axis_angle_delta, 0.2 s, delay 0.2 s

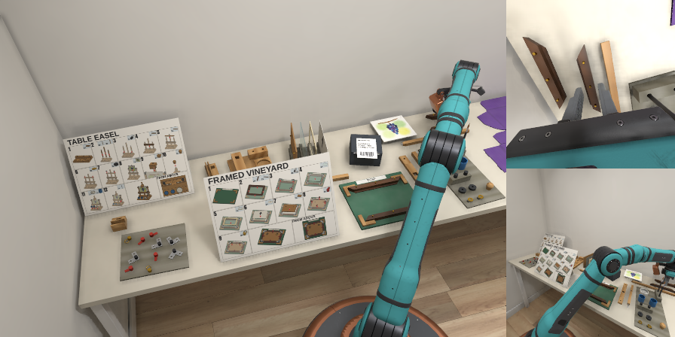R 777 -578 838, 0 0 -100, -100 1 0, 28. Base. Camera -475 451 2008, 70 -9 -70, -20 -98 -6

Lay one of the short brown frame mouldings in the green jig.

position: 0.2 0.5 -3.9; rotation: 0.18 0.12 0.98 0.4
base: 0.0 0.0 0.0
